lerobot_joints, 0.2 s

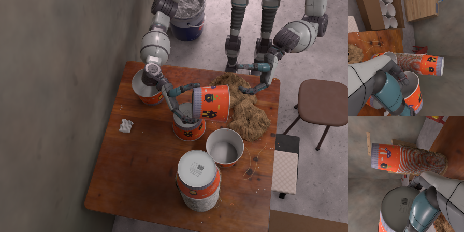R joints 42 32 -15 82 108 -53 52, 799 -197 348, 1 98 21, 86 10 -50, 119, tips 10 -16 149, 30 131 148, 5 132 148. L joints 32 13 -19 121 26 -60 129, 709 -14 418, 49 -86 12, -66 -28 70, 73, tips 21 7 154, 30 -87 155, 6 -87 155. Torso joints 526. Camera 1406 -39 1619, -38 -17 -91, -20 98 -10
{"right_j1.pos": 42.1, "right_j2.pos": 32.5, "right_j3.pos": -14.8, "right_j4.pos": 81.8, "right_j5.pos": 107.6, "right_j6.pos": -53.2, "right_j7.pos": 52.3, "right_grip.pos": 100, "right_thumb_x.pos": 10.2, "right_thumb_y.pos": -15.8, "right_thumb_z.pos": 148.6, "right_index_x.pos": 30.0, "right_index_y.pos": 131.2, "right_index_z.pos": 148.1, "right_middle_x.pos": 4.7, "right_middle_y.pos": 132.0, "right_middle_z.pos": 148.3, "left_j1.pos": 31.8, "left_j2.pos": 12.8, "left_j3.pos": -19.0, "left_j4.pos": 121.5, "left_j5.pos": 25.6, "left_j6.pos": -59.6, "left_j7.pos": 129.0, "left_grip.pos": 62, "left_thumb_x.pos": 21.1, "left_thumb_y.pos": 7.1, "left_thumb_z.pos": 153.6, "left_index_x.pos": 29.7, "left_index_y.pos": -86.5, "left_index_z.pos": 154.7, "left_middle_x.pos": 6.2, "left_middle_y.pos": -86.6, "left_middle_z.pos": 154.6, "t1.pos": 526.4}

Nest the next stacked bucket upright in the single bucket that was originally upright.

{"right_j1.pos": 42.2, "right_j2.pos": 29.6, "right_j3.pos": -12.9, "right_j4.pos": 78.7, "right_j5.pos": 112.1, "right_j6.pos": -55.6, "right_j7.pos": 49.3, "right_grip.pos": 100, "right_thumb_x.pos": 9.9, "right_thumb_y.pos": -14.1, "right_thumb_z.pos": 149.1, "right_index_x.pos": 29.7, "right_index_y.pos": 128.3, "right_index_z.pos": 148.8, "right_middle_x.pos": 4.9, "right_middle_y.pos": 131.3, "right_middle_z.pos": 148.5, "left_j1.pos": 33.0, "left_j2.pos": 13.3, "left_j3.pos": -21.9, "left_j4.pos": 121.1, "left_j5.pos": 23.4, "left_j6.pos": -59.0, "left_j7.pos": 132.1, "left_grip.pos": 55, "left_thumb_x.pos": 21.2, "left_thumb_y.pos": -1.9, "left_thumb_z.pos": 153.6, "left_index_x.pos": 29.8, "left_index_y.pos": -87.0, "left_index_z.pos": 154.7, "left_middle_x.pos": 6.2, "left_middle_y.pos": -86.5, "left_middle_z.pos": 154.7, "t1.pos": 526.3}
